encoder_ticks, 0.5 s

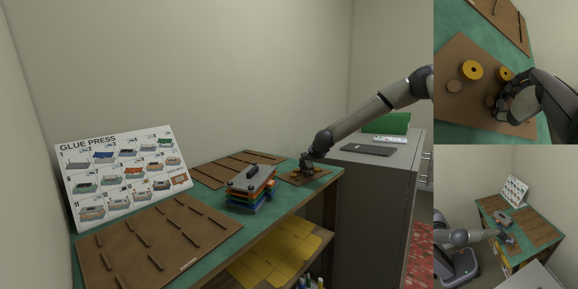R joints 138 46 12 99 -107 -37 87, 548 -337 4, 0 0 -100, 87 -50 0, 10, tips 14 23 91, 15 53 92, 5 36 62, -8 34 55. Torso joints 628. Base. Camera 155 427 366, 77 -59 -24, -62 -78 -10
3617,2570,2188,3179,827,1628,3033,10,14,23,91,15,53,92,5,36,62,-8,34,55,628,0,0,2048

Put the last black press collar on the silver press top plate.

3668,2555,2216,3185,919,1605,2923,0,15,27,89,16,49,91,5,36,57,-8,34,51,627,0,0,2048
